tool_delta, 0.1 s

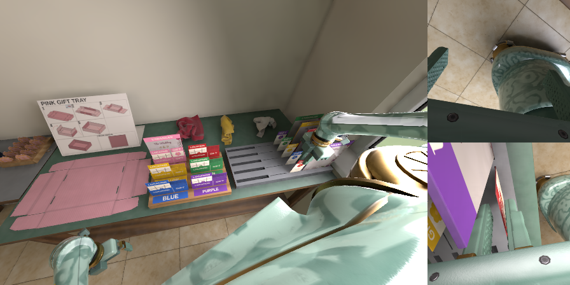R 400 519 365, 0 100 0, 18 0 -98, 16. L -383 698 35, 0 100 0, 85 0 53, 110. Base. Head -32 48. Camera 1433, 0 74 67, 100 0 0

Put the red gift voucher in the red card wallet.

R500500500500500500484 L500500500 B500500500
